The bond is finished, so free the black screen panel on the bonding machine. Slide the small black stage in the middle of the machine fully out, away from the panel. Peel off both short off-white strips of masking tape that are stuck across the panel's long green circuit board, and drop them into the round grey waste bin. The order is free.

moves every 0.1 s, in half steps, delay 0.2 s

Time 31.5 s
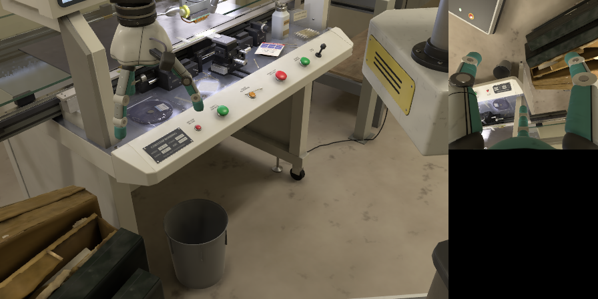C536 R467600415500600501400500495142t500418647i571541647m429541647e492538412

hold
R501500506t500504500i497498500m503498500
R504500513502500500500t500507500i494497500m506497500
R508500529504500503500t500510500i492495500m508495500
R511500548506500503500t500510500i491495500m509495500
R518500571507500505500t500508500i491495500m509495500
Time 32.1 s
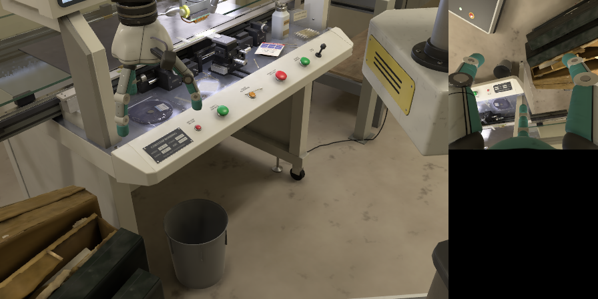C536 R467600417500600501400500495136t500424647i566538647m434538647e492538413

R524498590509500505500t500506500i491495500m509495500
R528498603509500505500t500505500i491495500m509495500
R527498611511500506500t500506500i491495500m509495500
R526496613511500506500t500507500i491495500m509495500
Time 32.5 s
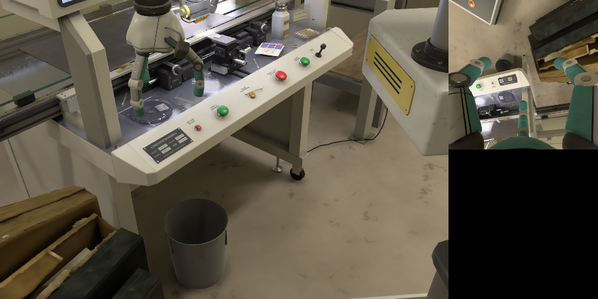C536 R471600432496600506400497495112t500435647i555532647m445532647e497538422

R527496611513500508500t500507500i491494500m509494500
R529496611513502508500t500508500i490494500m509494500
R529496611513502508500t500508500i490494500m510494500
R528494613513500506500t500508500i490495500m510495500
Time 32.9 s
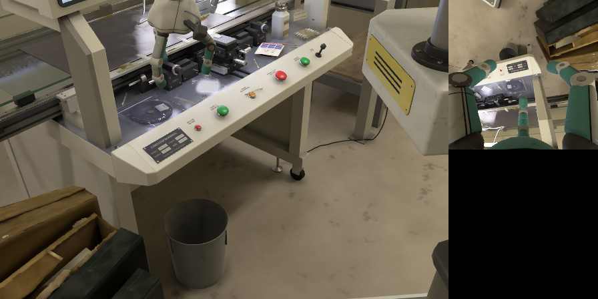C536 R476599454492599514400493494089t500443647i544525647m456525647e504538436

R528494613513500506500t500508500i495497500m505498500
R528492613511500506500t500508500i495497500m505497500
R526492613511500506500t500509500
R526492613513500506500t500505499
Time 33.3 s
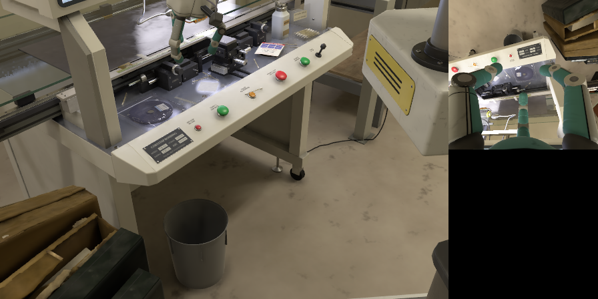C536 R481598477488597521401489494068t500454647i534520647m466520647e511539451

R527492611513502508500t500506499
R529490611513502508500t500503500i496498499m504498499
R529490611513500506500t500506499i491495497m509495497
R528490613513500506500t500502501i501500500m500500499
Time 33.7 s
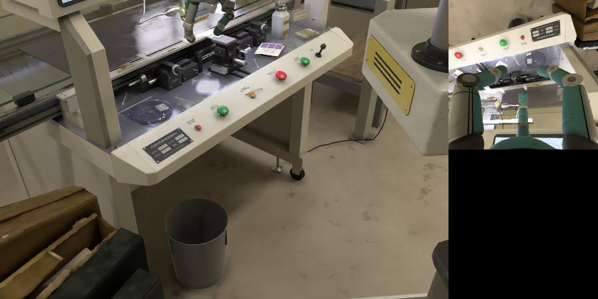C536 R487597500483594529401484493058t500462646i531518647m468518647e517539466

R526488613511500506500
R528488613511502508500t500499500i505503501m495503501
R529488611513502506500
R527488609513500506500
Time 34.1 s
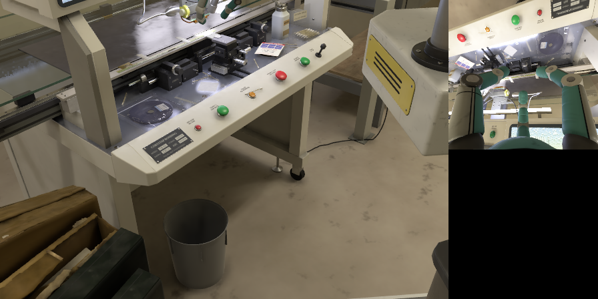C536 R492594523479591536402481492054t500464647i530517647m470517646e523538482

R525488607513500506500
R523488596509500505500
R521488580509500505500
R514490557
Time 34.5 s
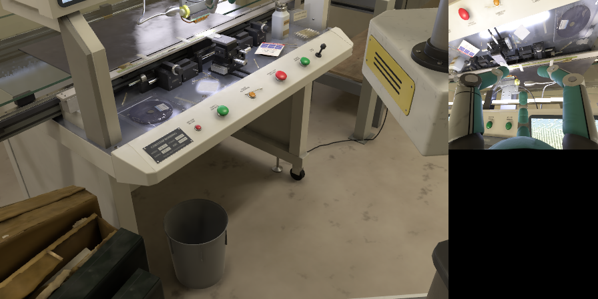C536 R497592545475587543403477491056t500464646i531518647m469518646e528539497

R509494536504502503500
R503496519
R503498507502500500500
R502498502
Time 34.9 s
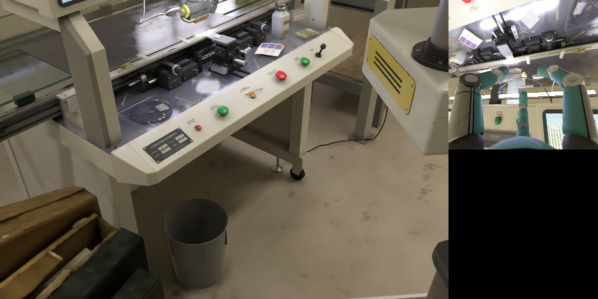C536 R500591556473585546404475490056t500464646i531518647m469518646e531538507

hold
hold
R500502500
R500506500
R500514500e500516498
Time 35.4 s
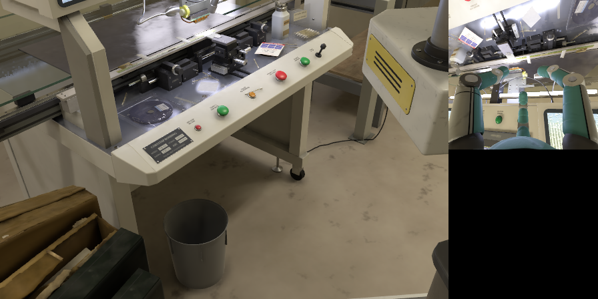C536 R500590556473585546404475490056t500464646i531518647m469518646e531538508

R500524500e500526498
R500536500e500536498
R500546500e500544500
R500554500e500548502
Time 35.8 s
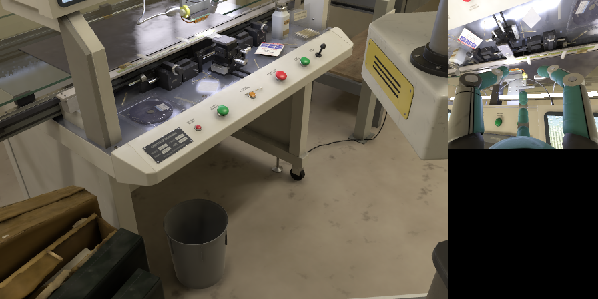C536 R500593556473584546404475490056t500464646i531518647m469518646e531541508

R500560500e497548506
R500558500e497548504
R500558500e498548502
R502558498e500548502
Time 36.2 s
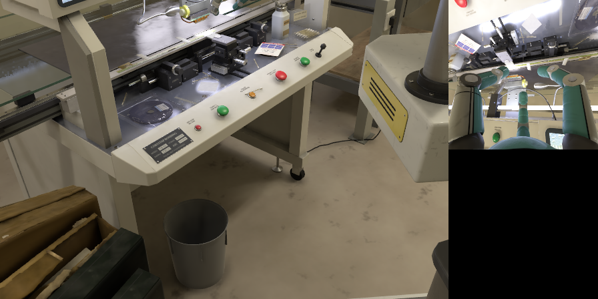C536 R500603556474585546404476490056t500464646i531518647m469518646e531550508

R502558498e500548502
R500556500e500548500
R500556500e500548500
R500556500e500548500
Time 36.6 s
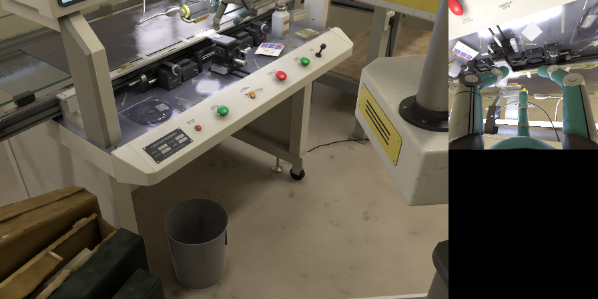C536 R500613556474585545403476490056t500464646i531518647m469518646e531560508

R500556500e500548500
R500556500e500548500
R500558500e500548502
R500556500e500548502
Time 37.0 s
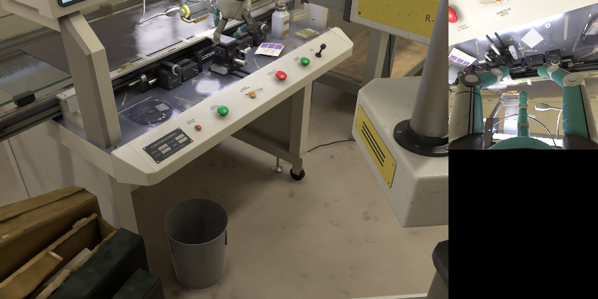C536 R500623556474585545403476490056t500464646i531518647m469518646e531570508

R500558500e500548502
R500554500e500548500
R500558500e500548502
R500556500e500548500
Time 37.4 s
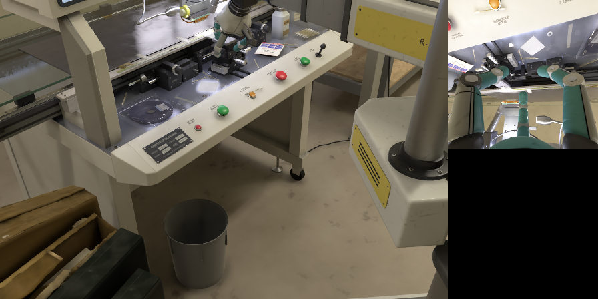C536 R500633556474585545403476490056t500464646i531518647m469518646e531580508

R500556500e500548502
R502554500e500548500
R500552500e502548498
R500546500e503548496
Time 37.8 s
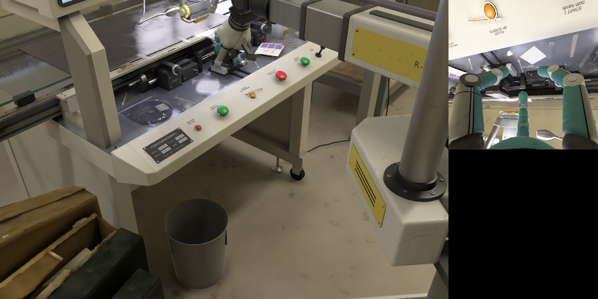C536 R500643556474585545403476490056t500464646i531518647m469518646e531590508

R500536500e503540494
R500522500e503526496
R500508500e500510500
R500502500
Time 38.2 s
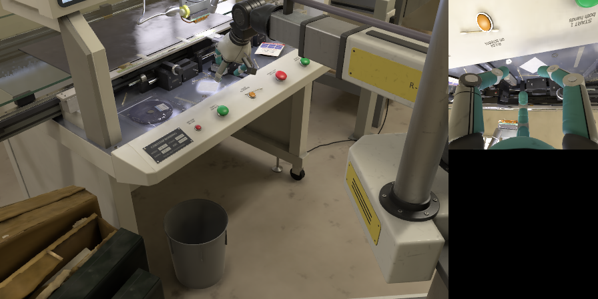C536 R500652556473584546404475490056t500464646i531518647m469518646e531600507

hold
hold
R497500506500504500500
R494502511500508500500
R487504522498516500500
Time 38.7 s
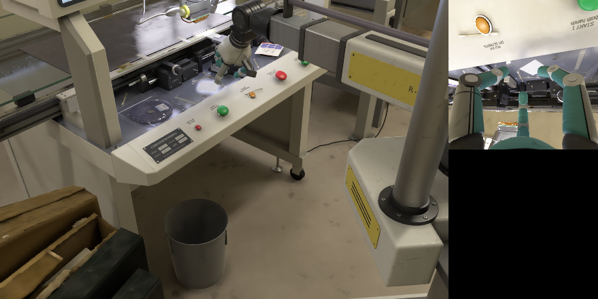C536 R500653556473584546404475490056t500464646i531518647m469518646e531601508

R481504532496524499500
R473506545494532497500
R469506550494536497500
R468506554492538499500
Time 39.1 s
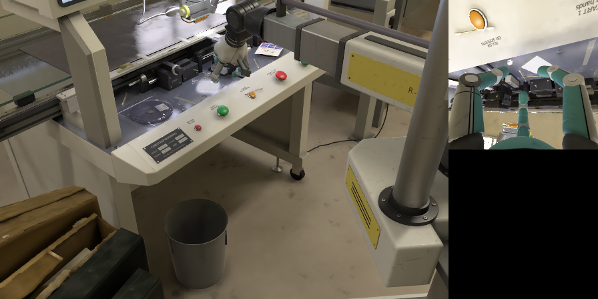C536 R498654560478585548403475500056t500464646i531518647m469518646e526601511

R470506552492538499500
R471508550490536499500
R471512546488532498500
R476516539482524499500
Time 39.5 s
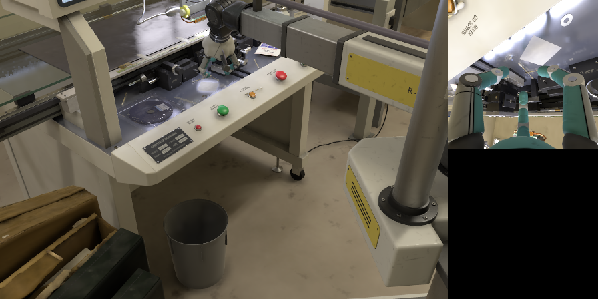C536 R492655571491588547406477526056t500464646i531518647m469518646e513601522

R481518532480518499500
R489518521476510501500
R494516513476504501500
R501512504478502501500
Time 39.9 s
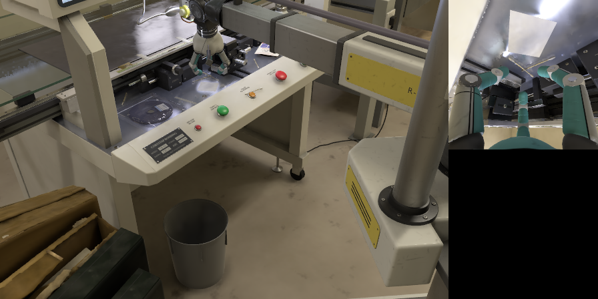C536 R487658578500592538412482545056t500464646i531518647m469518646e502601535

R504510499482500501500
R511506492488500500500
R518502486
R523500479498500500500
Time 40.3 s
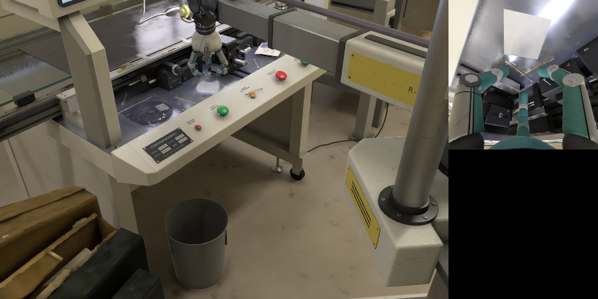C536 R487661579501597524414489549056t500464646i531518647m469518646e501601544

R528500476
R530500474m503494500
R532500472m506489499
R534500471m509482499
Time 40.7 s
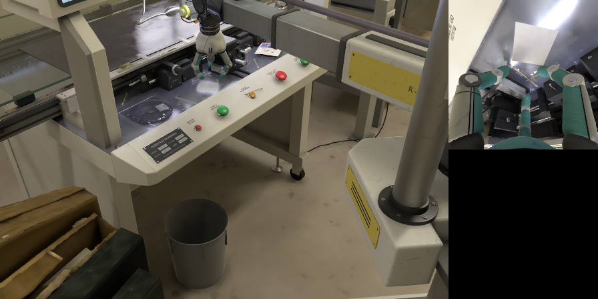C536 R490661576500598521413490549062t500464646i531518647m465529647e505601543

R534498471m512475498
R532498472m514470497
R528498476m516467496
R523498477m517464494
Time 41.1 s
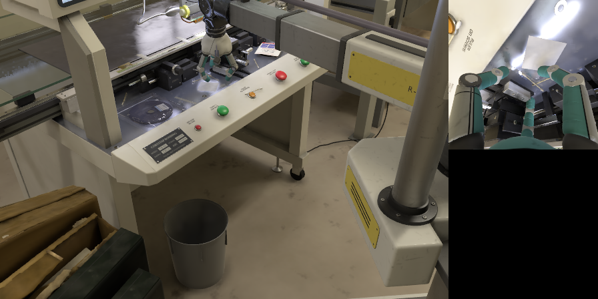C536 R494661572500598521413490548069t500464646i531518647m462540647e509601539

R521498481m518463493
Rm518463492
R514500488m518465491
Rm518463490
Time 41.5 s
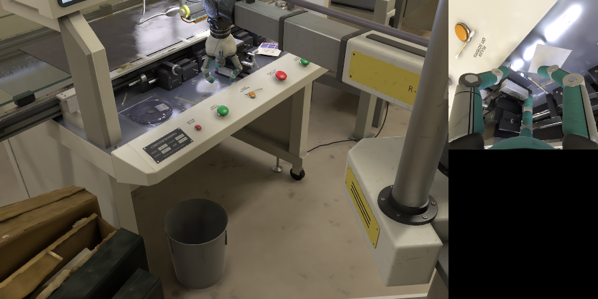C536 R497661570500598521413490548064t500464646i531518647m465532647e512601536

Rm519462489
Rm520461488
Rm520460487
R514498486m521458486
R512498488t500503500i497498500m502482498
R507498491t500506500i494497500m498489499
R498498498500506500500t500509500i491495500m497491499
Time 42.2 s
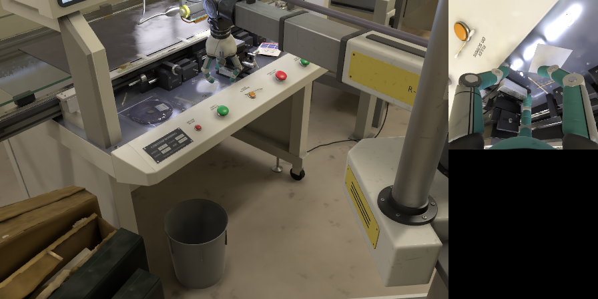C536 R497661570500598522412489547062t500464646i531518647m466529647e512601536

R486496510504504499500t500510500i490494500m496492500
R480492515512504500500t500511500i490494500m496493500
R476488513520502499500t500503499i495497498m506491499
R479484507526500500500t500513494i483490491m523485494
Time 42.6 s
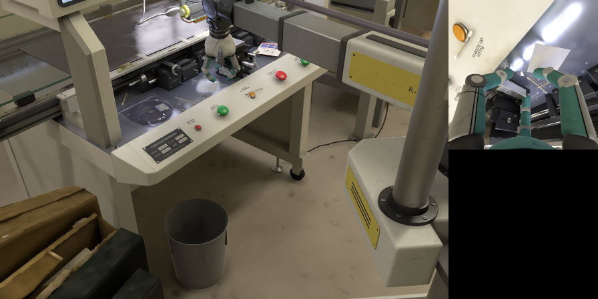C536 R496661571500597522413489548051t500473646i523513647m462527647e510601536

R484478502530494500500t500521489i474485482m534480487
R488474496530488500500t500496502i504502502m497501501
R493474495528480500500t500491506i512507508m488507505
R494476497524474501500m488507506
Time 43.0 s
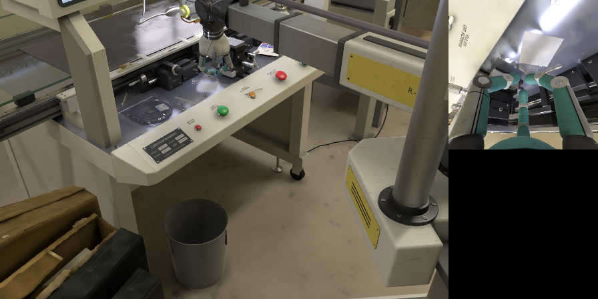C536 R492658573500593538413482545009t500489641i505503639m481511641e507601530

R494478501522468503500t500499502m501500502
R496478501520466505500m507496501
R496478501520466505500m509495500
R495478503520466505500t500503499i496498499m504497499
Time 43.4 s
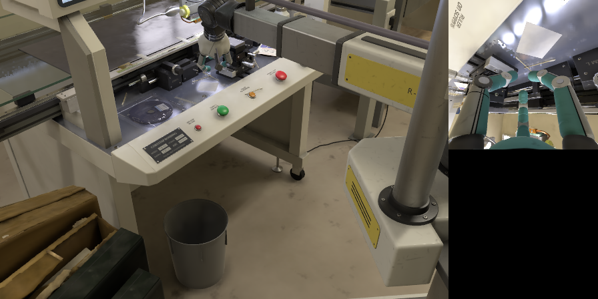C536 R490653573492585553407475526031t500481647i516510646m473516646e511601521

R491476509517464506500t500512494i485491492m513492493
R488478516515464508500t500499500i501500500m504498500
R482476524515464508500
R478478529515464508500
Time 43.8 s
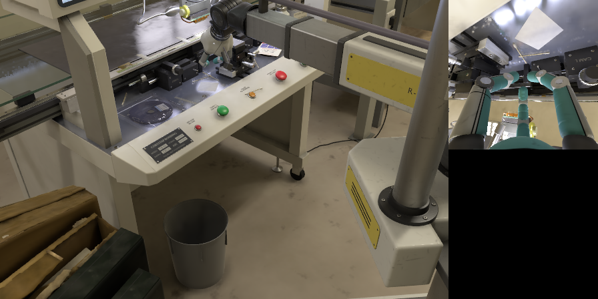C536 R488649574475577559405470500017t500486645i512507644m482510645e519601518

R475478535513464510500
R475478537513466510500i501501501
R477480533511468510500
R481484524509474507500
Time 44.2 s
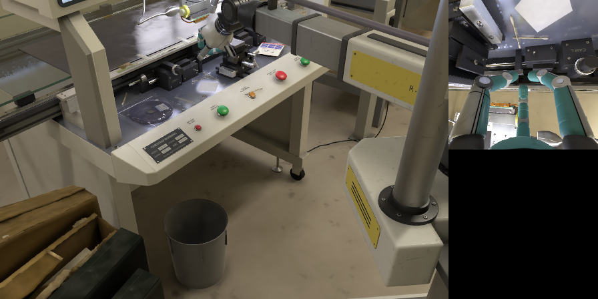C536 R484644579457570557410466473022t500481647i516509646m483510646e524601523

R488490516505484505500
R493494509504492503500
hold
hold
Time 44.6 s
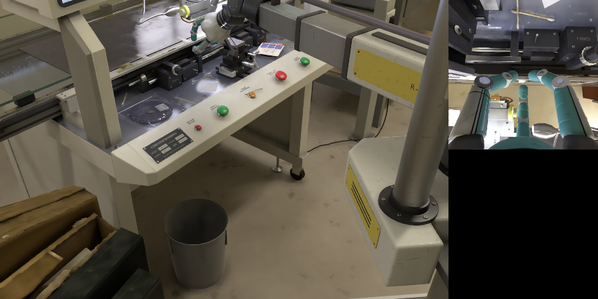C536 R479641584444564552418464456023t500481647i517510647m483510646e527601531

hold
R500496500
R500484500e502486500
R500470500e502472500
R500464500e502464500
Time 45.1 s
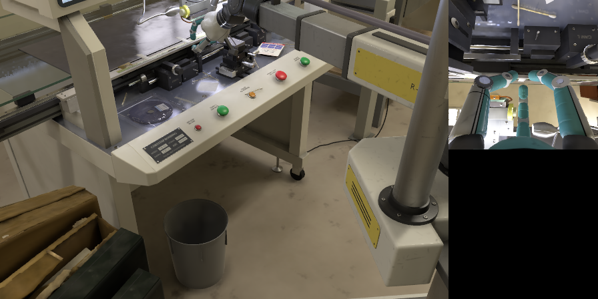C536 R479640585443564552419464455023t500481647i517510647m483510646e527601532

R500474500e502474502
hold
hold
hold
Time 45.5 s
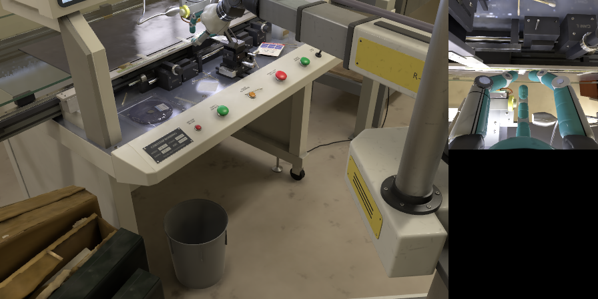C536 R479634585443564552419464455023t500481647i517510647m483510646e527595532

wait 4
R497500504
R493500507
R486502514498500498500
R481504518
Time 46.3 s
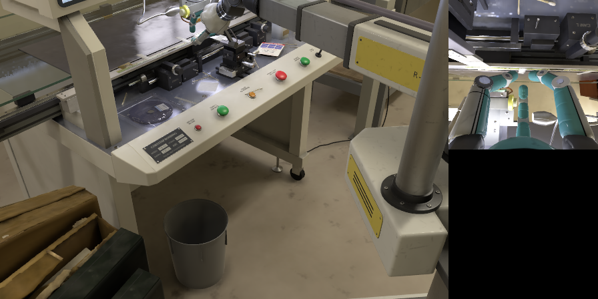C536 R479634585443564552419464455023t500481647i517510647m483510646e527595532

R477506523496498497500
R477508523497498495500
R481510520497500495500
R486510514495500495500
